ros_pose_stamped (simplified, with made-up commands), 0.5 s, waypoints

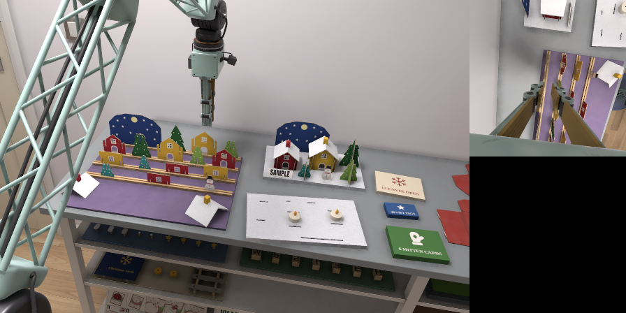R 918 -130 177, -1 -1 -100, -100 -3 1, 22. Camera -255 -398 857, 81 12 -57, 18 -98 5
pose: {position: {x: 0.9181, y: -0.1298, z: 0.1768}, orientation: {x: 0.717, y: -0.697, z: 0.000, w: 0.008}}
gripper: {position: 0.0220}

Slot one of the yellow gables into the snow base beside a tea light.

pose: {position: {x: 0.9248, y: -0.1171, z: 0.1479}, orientation: {x: 0.718, y: -0.696, z: -0.001, w: -0.002}}
